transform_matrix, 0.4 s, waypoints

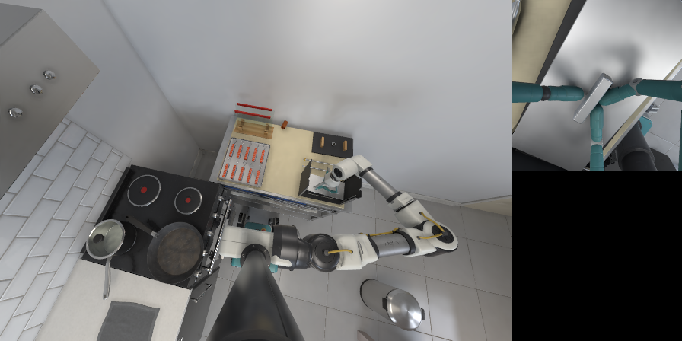R 372 -353 38, -2 -1 -100, -100 8 2, 14, tips 0 -23 165, 7 5 167, -8 5 167. Camera 41 -2 1044, 36 6 -93, 14 -99 -1
matrix: -0.078 -0.997 -0.017 0.372 -0.997 0.078 -0.005 -0.353 0.006 0.017 -1.000 0.038; gripper: 0.014; thumb: 0.000 -0.023 0.165; index: 0.007 0.005 0.167; middle: -0.008 0.005 0.167

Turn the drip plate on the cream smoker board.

matrix: -0.081 -0.997 0.000 0.373 -0.997 0.081 -0.001 -0.354 0.001 0.000 -1.000 0.038; gripper: 0.008; thumb: 0.000 -0.020 0.168; index: 0.003 0.002 0.168; middle: -0.004 0.002 0.168
